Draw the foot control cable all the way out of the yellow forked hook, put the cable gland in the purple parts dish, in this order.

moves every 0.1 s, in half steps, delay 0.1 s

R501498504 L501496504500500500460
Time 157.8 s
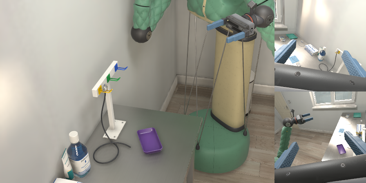C534 R522620683515529406401498484110e491725723 L563658564411507456455497589110e679751632

L489502506500502497460
L469508506500506492460
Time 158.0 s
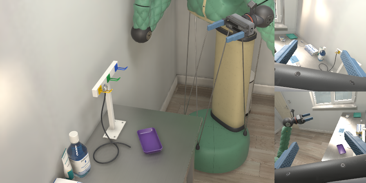C534 R522620683515529406401498484110e491725723 L563658564411507456455497589093e679751632

L445518505500510483478
L422526506500514477500
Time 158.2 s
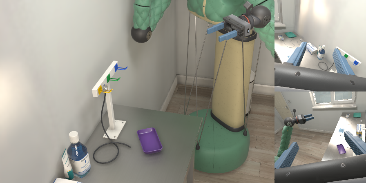C534 R522620683515529406401498484110e491725723 L558660565410511458458498591060e679749630

L410530507501518473500
L408532509501518473500
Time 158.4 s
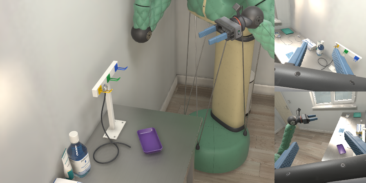C534 R522620683515529406401498484110e491725723 L548664565409520464463502593060e679744623

L407532510501518473500
R502496507 L408532512501518473500
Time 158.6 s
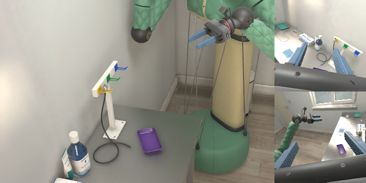C534 R522620682515529406401498484110e491725723 L538668565409529470470505595060e678736614

L407532510501518470500
L410530510501518473500
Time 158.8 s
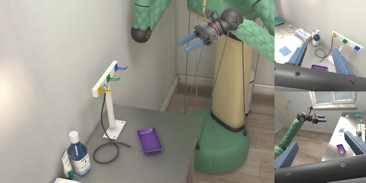C534 R522620683515529406401498484110e490725723 L528672566411539476477507597060e675727605

L417528509500516475500
L428524508500514477500e456416436
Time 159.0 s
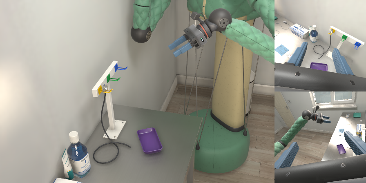C534 R522620683515529406401498484110e490725723 L517676566414548482484509598060e671718596

L437520508502514480500e459420444
L438520507502514480500e437454459
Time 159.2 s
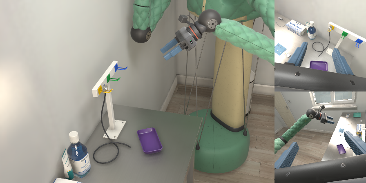C534 R522620683515529406401498484110e490725723 L510679567418555486490510599060e667709589

L437520508501514482500e412494473
L431522508500514480500e394512481
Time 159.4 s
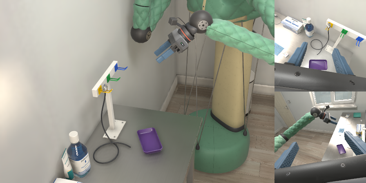C534 R522620683515529406401498484110e490724723 L503682567421561491496510599060e661703585

L424526507500514477500
L415528507501516473500
